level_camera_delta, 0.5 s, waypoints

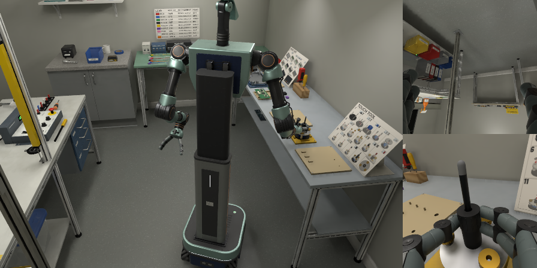R 686 1013 1680, 73 20 66, 66 7 -75, 21, tips 0 -20 145, 12 18 146, -12 18 146. L -203 1083 1503, -31 65 -70, 91 0 -41, 126, tips 0 75 145, 12 -74 147, -12 -74 147. Base. Camera 1964, 0 54 84, 100 1 0

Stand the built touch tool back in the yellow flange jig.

R499500499500500500507t500496500i500504500m500504500 L499500500 B500500500
